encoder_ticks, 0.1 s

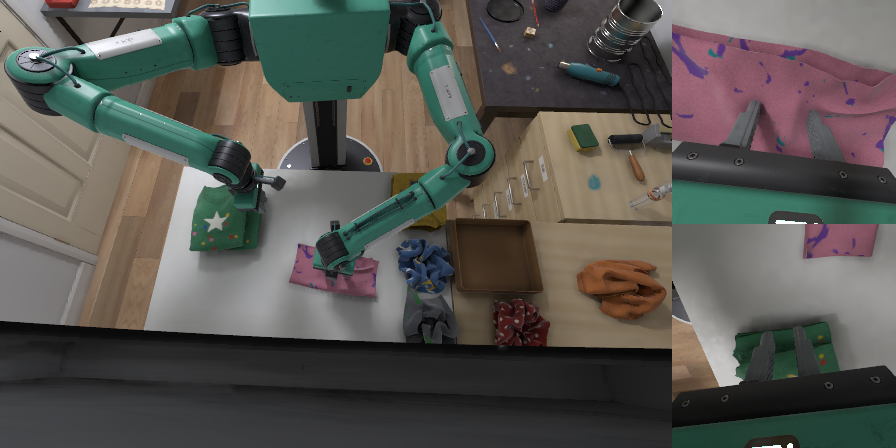R joints 117 48 -119 125 -78 68 -14, 467 -187 181, 1 10 -99, 99 -10 0, 22. L joints 85 12 -106 79 89 -72 52, 621 -2 14, 0 0 -100, 26 97 0, 52. Torso joints 594. Base. Camera 852 -2 970, -37 1 -93, 6 100 -1
3383,2592,689,3465,1161,2817,1886,22,3020,2188,839,2944,3059,1228,2641,52,594,0,0,2048

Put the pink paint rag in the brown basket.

3382,2592,689,3464,1161,2817,1885,22,3017,2189,838,2943,3058,1231,2640,52,594,0,0,2048
